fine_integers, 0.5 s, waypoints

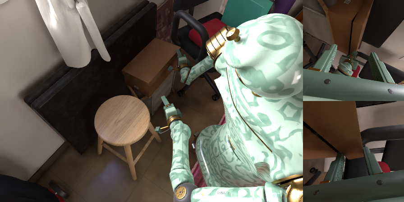R 189 -662 462, -2 -100 -8, 10 -9 99, 39. L 367 -289 506, 9 -95 -31, 15 -29 94, 66. Camera 537 207 1347, -11 -53 -84, -98 20 0
18915,-66164,46210,16550,634,-900,3904,36741,-28935,50602,18693,2090,-205,6615

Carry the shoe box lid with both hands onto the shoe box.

18837,-65719,42484,16144,90,-350,3246,36745,-28939,50603,18692,2088,-204,6614
